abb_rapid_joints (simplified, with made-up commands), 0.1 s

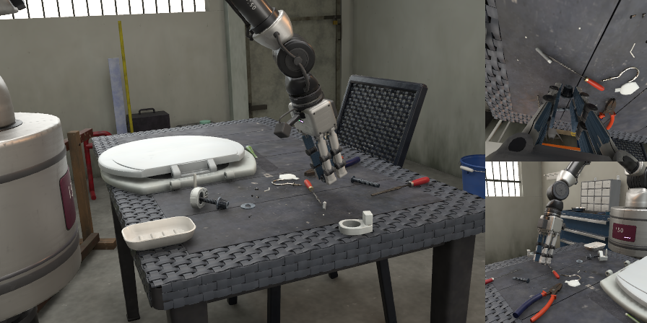R joints 3 60 80 16 21 -21, 681 -14 59, 35 8 -94, -7 100 6, 25. Torso joints 20. Camera 175 -869 356, 33 90 -27, 93 -36 -5
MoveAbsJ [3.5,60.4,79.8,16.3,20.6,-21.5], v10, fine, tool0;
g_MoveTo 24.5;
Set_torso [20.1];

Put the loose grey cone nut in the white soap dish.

MoveAbsJ [5.6,57.4,86.4,32.9,18.5,-32.0], v800, fine, tool0;
g_MoveTo 9.1;
